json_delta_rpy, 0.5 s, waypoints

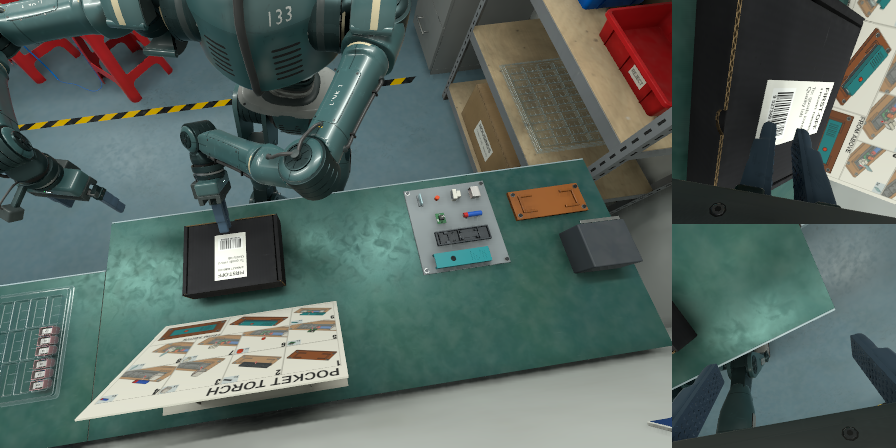R 381 -363 175, 1 0 -100, 1 -100 0, 109. L 374 -89 105, 68 18 -71, 68 19 71, 15. Base. Camera 608 215 819, -35 -5 -94, -12 99 -1

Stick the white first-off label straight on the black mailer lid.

{"right": {"position": {"x": -0.2, "y": -0.3, "z": 0.1}}, "left": {"position": {"x": 22.5, "y": 5.5, "z": -26.4}, "rotation": {"roll": 0.1, "pitch": 0.0, "yaw": -0.8}, "grip": 0.00}}
